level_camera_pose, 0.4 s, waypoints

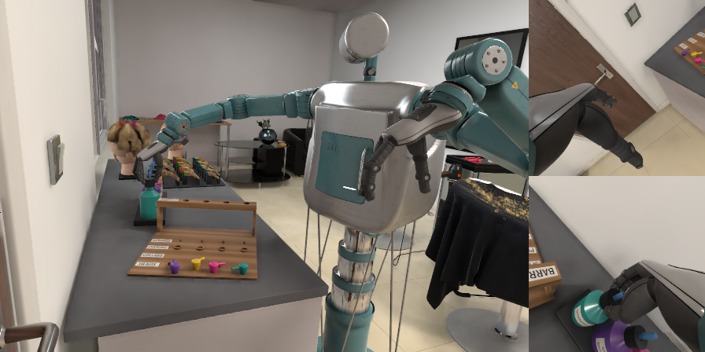R -383 322 1167, 0 100 0, -87 0 -48, 26, tips 13 26 124, 23 68 125, 6 67 125. L 220 138 530, 0 100 0, 93 0 36, 96, tips 15 12 123, 21 -106 124, 4 -106 125. Base. Camera 476, 1 24 97, 100 -6 0
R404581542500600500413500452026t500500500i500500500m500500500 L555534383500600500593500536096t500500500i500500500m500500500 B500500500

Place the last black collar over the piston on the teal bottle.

R404581542500600500403500523012t504526492i498487497m499487495 L555534382500600501593500537096 B500499500
